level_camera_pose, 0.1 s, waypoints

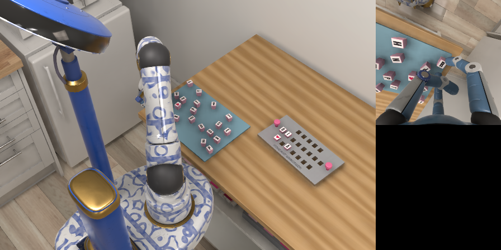R -198 1458 1343, 1 100 0, -58 1 82, 36, tips 0 29 102, 22 12 147, -21 12 147. Base. Camera 1513, -3 76 65, 100 5 0
R450865586501600500442501582036t500500500i500500500m500500500 B500500500

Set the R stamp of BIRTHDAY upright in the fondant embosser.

R450867586501600500442501582036t500499499
